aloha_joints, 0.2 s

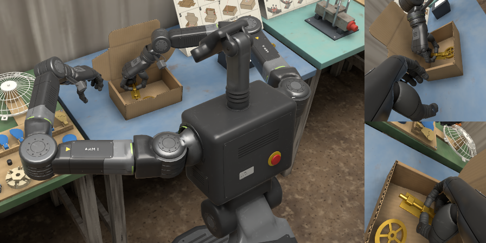R joints 105 17 -99 81 103 -47 -11, 557 61 55, 0 0 -100, 33 95 0, 3, tips 18 34 106, 19 58 108, 6 45 63, -10 42 56, -22 42 51. L joints 108 66 -88 98 125 -61 -43, 513 242 153, 7 -17 -98, -35 92 -18, 50, tips 15 -14 124, 21 -79 125, 4 -80 126, -12 -79 122, -27 -82 109. Torso joints 172. Base. Camera -655 684 1211, 59 -41 -69, -55 -84 3
[1.885, 1.158, -1.538, 1.707, 2.173, -1.068, -0.751, 0.52, 0.015, -0.014, 0.124, 0.021, -0.079, 0.125, 0.004, -0.080, 0.126, -0.012, -0.079, 0.122, -0.027, -0.082, 0.109, 1.831, 0.304, -1.723, 1.407, 1.789, -0.819, -0.200, 0.03, 0.018, 0.034, 0.106, 0.019, 0.058, 0.108, 0.006, 0.045, 0.063, -0.010, 0.042, 0.056, -0.022, 0.042, 0.051, 0.172, 0.000, 0.000, 0.000]

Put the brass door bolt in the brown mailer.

[1.884, 1.158, -1.539, 1.707, 2.173, -1.067, -0.752, 0.52, 0.015, -0.014, 0.124, 0.021, -0.079, 0.126, 0.004, -0.080, 0.126, -0.012, -0.080, 0.122, -0.027, -0.082, 0.109, 1.792, 0.296, -1.766, 1.397, 1.772, -0.758, -0.212, 0.00, 0.019, 0.044, 0.101, 0.020, 0.048, 0.102, 0.006, 0.045, 0.063, -0.011, 0.043, 0.056, -0.022, 0.042, 0.051, 0.173, 0.000, 0.000, 0.000]
